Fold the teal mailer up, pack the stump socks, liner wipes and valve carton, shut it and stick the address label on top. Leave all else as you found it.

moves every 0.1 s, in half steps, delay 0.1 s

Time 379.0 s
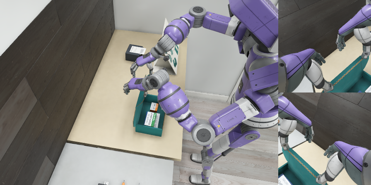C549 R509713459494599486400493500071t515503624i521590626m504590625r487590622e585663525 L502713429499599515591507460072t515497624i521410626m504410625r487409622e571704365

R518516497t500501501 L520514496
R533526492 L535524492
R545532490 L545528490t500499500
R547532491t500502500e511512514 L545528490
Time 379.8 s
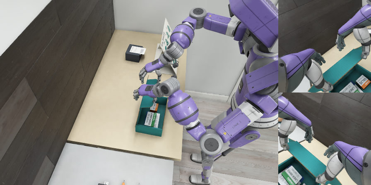C549 R522724457493599486400493500071t515503625i521590626m504590625r487590622e588669529 L516725426499599516591507460071t515496624i521410626m504410625r487409622e582712357

R502544500t499502500 L502542500
R498542500 L498540500
R498524500 L498522500
R498508500
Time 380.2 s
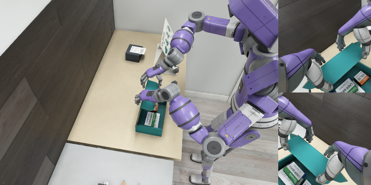C549 R523733457494599486400494500070t515504625i521590626m504590625r487590622e588673528 L516733426499599515591507460071t515496624i521410626m504410625r487409622e585715356

hold
hold
hold
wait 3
R496520501500502500500t499503500i500497500m500497500r500498500 L494518501t500498500i500503500m500503500r500503500
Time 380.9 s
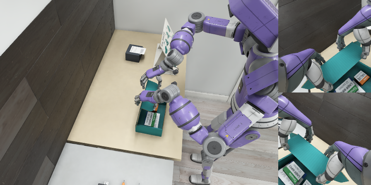C549 R523733457494599486400493500070t515504625i521590626m504590625r487590622e588673528 L516733426499599516591507460071t515496624i521410626m504410625r487409622e585715356

R492538501t500507500m500498500r500495500 L490534502500502500500t501494500i500502500m500502500r500506500
R490538502t501519499i500490500m500494500 L490534500t501482499i500508500m500505499
R489526504t501523498i500488500m500493500r500495500 L490524500t501477498i500512500m500507499r500504500
R491520504t502516499i500491500 L490520500t502469494i499518498m501511499r500504500
